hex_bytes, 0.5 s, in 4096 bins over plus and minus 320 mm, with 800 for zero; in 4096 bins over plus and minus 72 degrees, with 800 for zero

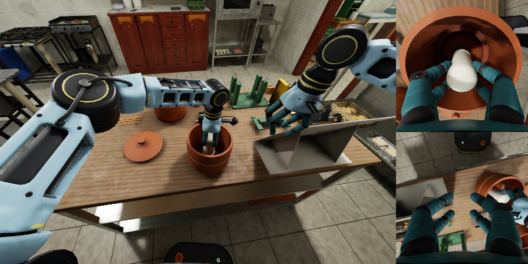R 245 313 298, -10 99 1, -99 -10 6, 29, tips 19 -23 131, 19 23 131, -19 23 131, -19 -22 131. L 49 463 373, -1 100 -1, -12 -1 -99, 32, tips 19 24 131, 19 -24 131, -19 -23 130, -19 23 130. Base. Camera 611, 0 75 67, 100 0 0

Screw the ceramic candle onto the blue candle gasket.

8037FF7FE800800800BB48008008008008008008008008008008008007FE801831800800800D85800800800800800800800800800800800806800800800
